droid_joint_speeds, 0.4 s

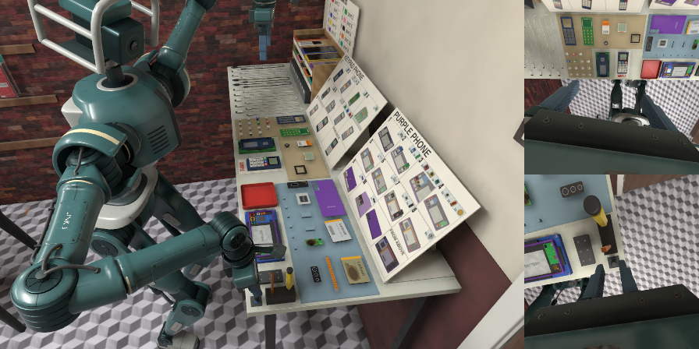R joints 96 78 -104 119 -100 71 -150, 415 -337 67, 22 5 -97, 23 -97 0, 26. L joints 155 46 -123 93 -47 106 -139, 381 263 401, 0 0 -100, 0 -100 0, 110. Torso joints 387. Base. Camera 488 -760 776, -9 75 -65, 99 11 -2

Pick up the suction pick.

[-0.01, 0.03, 0.00, 0.01, -0.01, -0.04, -0.02, 0.76, 0.00, 0.00, 0.00, 0.00, 0.00, 0.00, 0.00, 0.00, 0.000, 0.000, 0.000, 0.000]
